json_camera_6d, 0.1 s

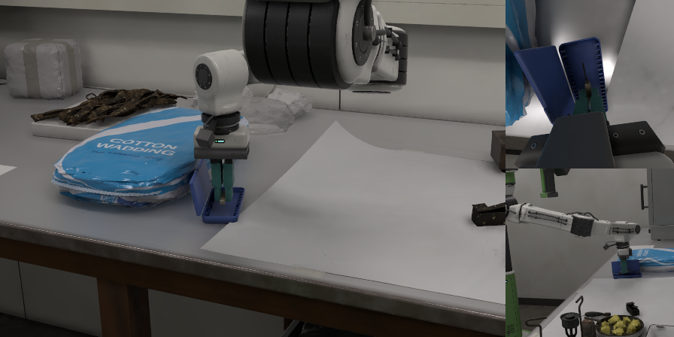R -53 45 1458, 2 94 33, 100 1 -9, 8. Camera 559, -2 -94 -33
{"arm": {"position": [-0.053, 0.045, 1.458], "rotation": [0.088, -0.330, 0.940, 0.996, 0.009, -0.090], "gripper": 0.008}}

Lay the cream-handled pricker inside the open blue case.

{"arm": {"position": [-0.053, 0.060, 1.463], "rotation": [0.087, -0.331, 0.939, 0.996, 0.005, -0.091], "gripper": 0.000}}
